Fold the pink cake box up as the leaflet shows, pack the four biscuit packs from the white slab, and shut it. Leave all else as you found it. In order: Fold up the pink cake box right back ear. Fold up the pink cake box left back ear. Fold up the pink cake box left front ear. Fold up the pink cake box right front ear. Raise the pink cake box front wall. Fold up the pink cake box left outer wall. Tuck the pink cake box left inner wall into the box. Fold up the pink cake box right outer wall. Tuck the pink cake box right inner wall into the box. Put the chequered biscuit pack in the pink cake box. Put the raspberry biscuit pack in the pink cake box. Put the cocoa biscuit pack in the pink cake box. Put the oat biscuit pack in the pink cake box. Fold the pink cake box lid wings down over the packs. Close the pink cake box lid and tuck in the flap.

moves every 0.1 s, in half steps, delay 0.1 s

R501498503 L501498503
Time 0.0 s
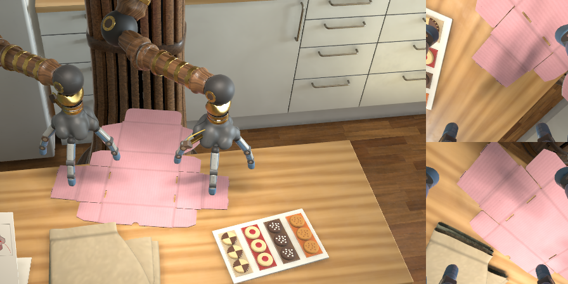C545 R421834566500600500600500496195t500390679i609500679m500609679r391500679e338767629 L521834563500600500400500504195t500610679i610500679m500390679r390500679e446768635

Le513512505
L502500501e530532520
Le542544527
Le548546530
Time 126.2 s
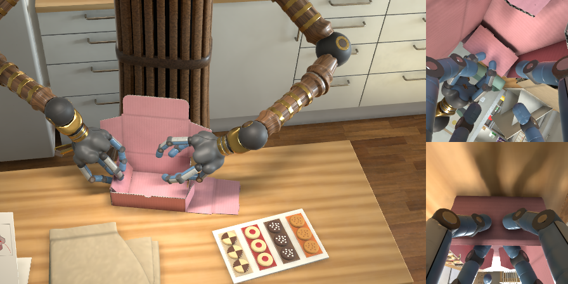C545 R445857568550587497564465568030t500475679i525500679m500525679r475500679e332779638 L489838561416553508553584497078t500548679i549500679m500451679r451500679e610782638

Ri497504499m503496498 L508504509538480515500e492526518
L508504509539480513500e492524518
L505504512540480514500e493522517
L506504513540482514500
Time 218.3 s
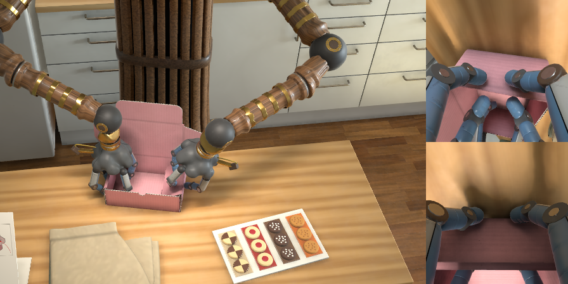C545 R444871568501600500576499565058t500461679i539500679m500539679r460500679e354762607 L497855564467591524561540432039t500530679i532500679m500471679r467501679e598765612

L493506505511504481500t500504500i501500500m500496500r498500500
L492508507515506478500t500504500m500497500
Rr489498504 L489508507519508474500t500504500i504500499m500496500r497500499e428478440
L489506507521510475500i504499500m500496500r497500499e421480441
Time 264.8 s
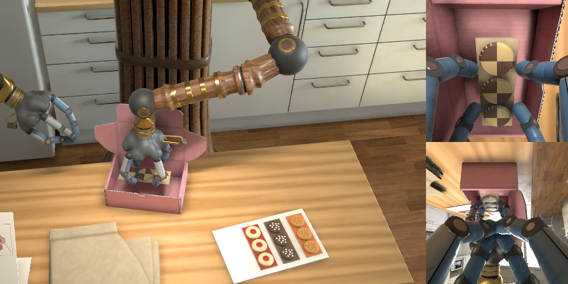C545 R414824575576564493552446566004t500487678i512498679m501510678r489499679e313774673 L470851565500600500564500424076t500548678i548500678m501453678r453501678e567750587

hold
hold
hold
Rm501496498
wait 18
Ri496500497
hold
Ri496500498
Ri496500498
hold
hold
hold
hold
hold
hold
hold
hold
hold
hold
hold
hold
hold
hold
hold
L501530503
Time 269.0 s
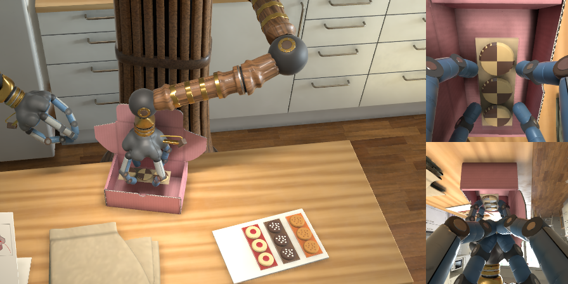C545 R414824575576564493552446566004t500487678i513498679m502510678r489499678e313774673 L469851565499600500564500424076t500548678i548500678m501453678r453501678e567750588

L501562503
L501576503498502499500
L502570501
L502550504e488524505
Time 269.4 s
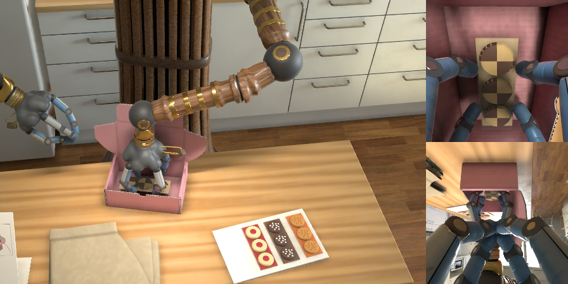C545 R414824575576564493552446566004t500487678i513498679m502510678r489499678e313774673 L469866565500600500564500423076t500548678i548500678m501453678r453501678e564759589

L502528504
L503514502
L501506503t500493498i489507496m493511496r511492496
L502502501t500498499i496503499m497504499r504497499
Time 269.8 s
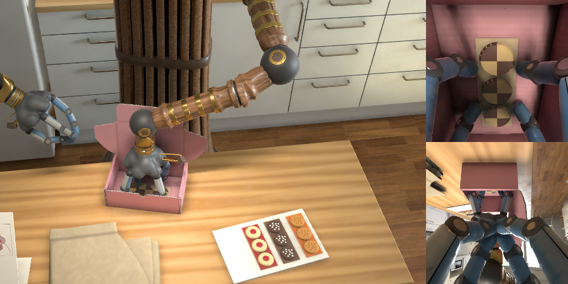C545 R414824576576564493552446566004t500487678i513498679m502510678r489499678e313774673 L469871565500600499564500423076t500548678i548500678m501453678r453501678e563760590

Lt500501500i501500500m500499500r499500500
Lt500501500i501500500m500498500r499500500
L502502504t500502500i502500500m499498500r498499500
Lt500502500i503501500m499497500r497499500
L502502504t500503500i503501501m499496501r496498501
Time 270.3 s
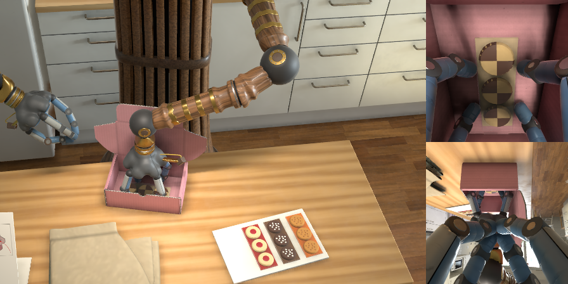C545 R414824575576564493552446566004t500487678i513498679m502510678r489499678e313774673 L469871565500600499564499423081t500552678i550499677m502451677r450502678e563760590

Li504501501m499496501
L502498504t500502500m499496501r496498501
L502478504t500501500i504502501m498496501
L501452503i505501501m499494501r494499500
L501422498t500501500i503500500m500497500r497500500
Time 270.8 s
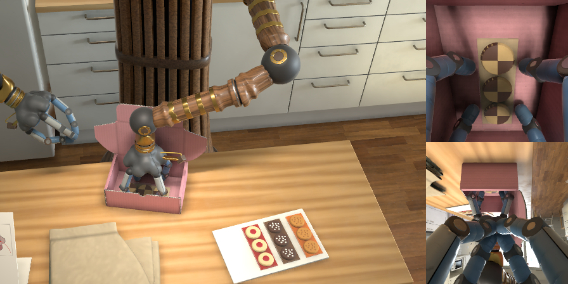C545 R414824575576564493552446566004t500487678i513498679m502510678r489499678e313774673 L469866565500600499564499423087t500554678i554500678m500447678r446501679e564758589

L507406495500498500500t500503500i503500500m500497500r497500500e516448488
L527412485502490501500e528450495
L552428474502480501500e544460507
L575458465500472500500e555478517
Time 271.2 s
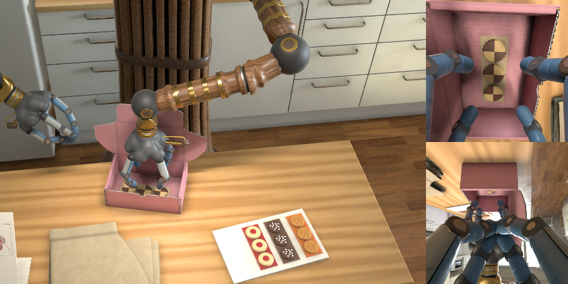C545 R414824576576564493551446566004t500487678i513498679m502510678r489499678e313774673 L475848562500600499570500428093t500556678i556500679m500444678r444501679e572748589

L591486462500466500500e560492525
L596498461502464501500e559498529
L595498460501464498500
L594500461501464498500
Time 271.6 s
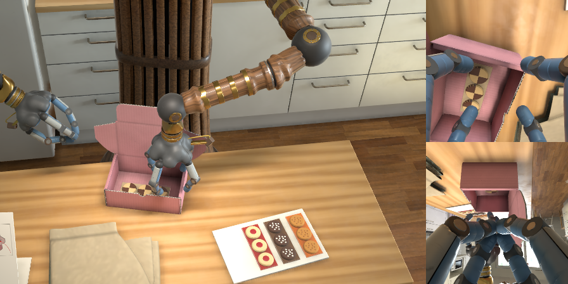C545 R414824575576564493552446566004t500487678i513498679m502510678r489499678e313774673 L495846552500600499586500449093t500557678i557500679m500444678r444501679e586746595

L593500463500464500500
L587498465500464500500e541500528
L578498464498464499500e529494519
L565498468498466499500
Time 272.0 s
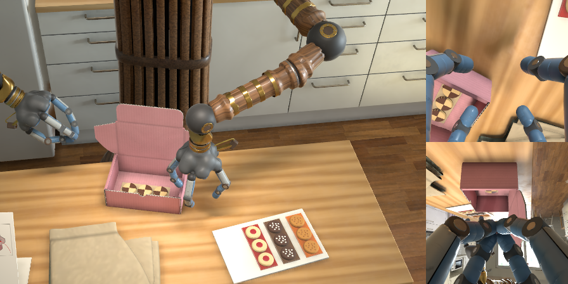C545 R414824576576564493552446566004t500487678i513498679m502510678r489499678e313774673 L513846544500600499597500475093t500557678i557500679m500444678r444501679e596746602

L554500473500466500500
L544500475500464500500
L542500475498464499500
L538498478498464499500
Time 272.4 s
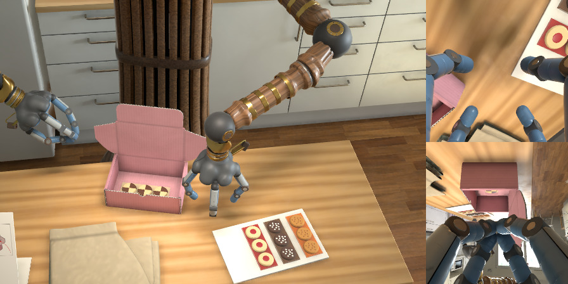C545 R414824575576564493552446566004t500487678i513498679m502510678r489499678e313774673 L524846538500600499600500502093t500557678i557500679m500444678r444501679e600748605

L535498479500464500500e500502500
L535500479500466500500
L535500479500466500500
L536498477498464499500
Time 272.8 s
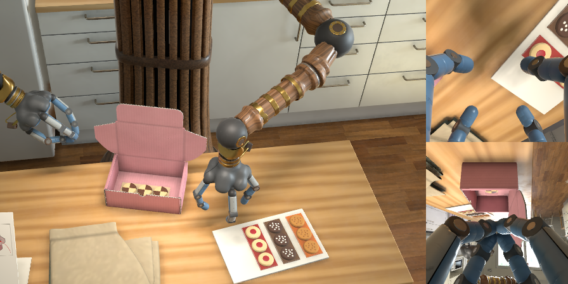C545 R414824575576564493552446566004t500487678i513498679m502510678r489499678e313774673 L532846533500600500596500529093t500557678i557500679m500444678r444501679e601749607

L536498477498464499500
L535500479500464500500
L535500479500466500500e497502498
L535498479498466499500
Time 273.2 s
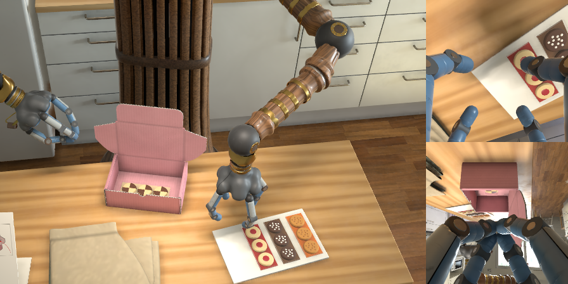C545 R414824575576564493552446566004t500487678i513498679m502510678r489499678e313774673 L539846527500600500584500554093t500557678i557500679m500444678r444501679e601750608

L536498477498464499500
L535500479500464500500
L535500479500466500500
L534502478498466499500
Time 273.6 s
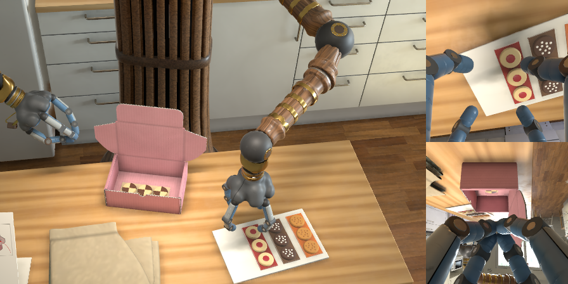C545 R414824575576564493552446566004t500487678i513498679m502510678r489499678e313774673 L547846522500600500566500575093t500557678i557500679m500444678r444501679e601751608

L534508478498464499500e487506490
L533526479500466500500e483512490
L529542482500472500500
L517552491498484499500
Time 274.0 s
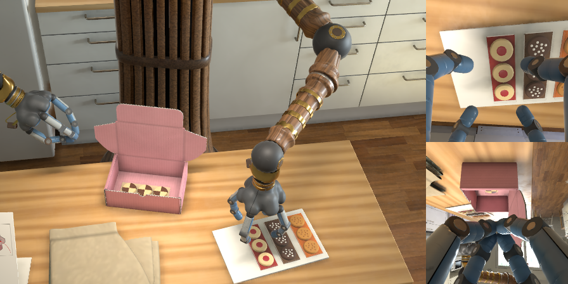C545 R414824575576564493552446566004t500487678i513498679m502510678r489499678e313774673 L554852517500600501546499589093t500557678i557500679m500444678r444501679e599754607

L507546500
L501528503498500499500
hold
hold
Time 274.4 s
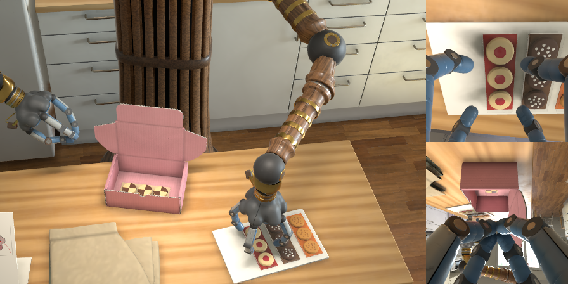C545 R414824575576564493552446566004t500487678i513498679m502510678r489499678e313774673 L555859516501600500543500590093t500557678i557500679m500444678r444501679e597758607

hold
hold
hold
hold
hold
hold
Ri495501498
hold
hold
hold
hold
hold
hold
hold
hold
hold
Ri496500497
hold
hold
Ri496500498
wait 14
L501502503
L505524503
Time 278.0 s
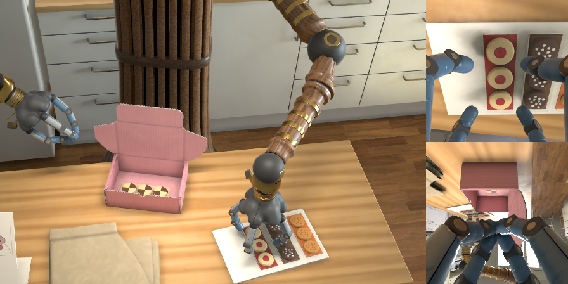C545 R414824575576564493552446566004t500487678i513498679m502510678r489499678e313774673 L555859516501600500544500590093t500557678i557500679m500444678r444501679e597758607

L510546503500498500500e481522494
L508550502
L503538499
L501522503t500500501
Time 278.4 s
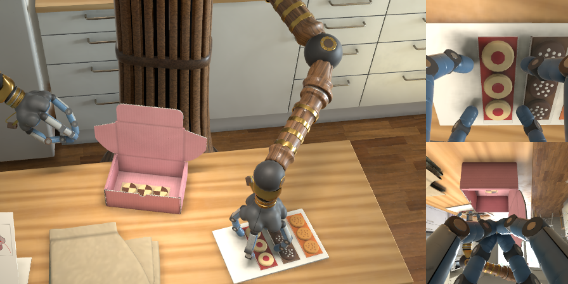C545 R414824575576564493552446566004t500487678i513498679m502510678r489499678e313774673 L556867516501600501543499590093t500556678i557500679m500444678r444500678e594762606

L501520503i497500500m500503500r503500500
Lt500496500i490500498m500510498r509500498
Lt500491499i484500496m500516496r516501496
Lt500488498i483500495m500517495r517500495
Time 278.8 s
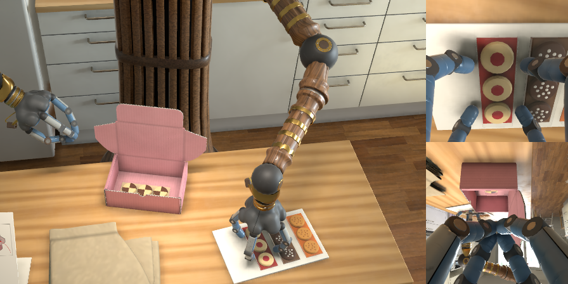C545 R414824576576564493551446566004t500487678i513498679m502510678r489499678e313774673 L556868517503600503543496590086t500555677i551500678m500449678r450500677e592762605

Lt500488499i487500497m500513497r513500497
Li492500498m498508498
Li493501499
L501502503r509497498
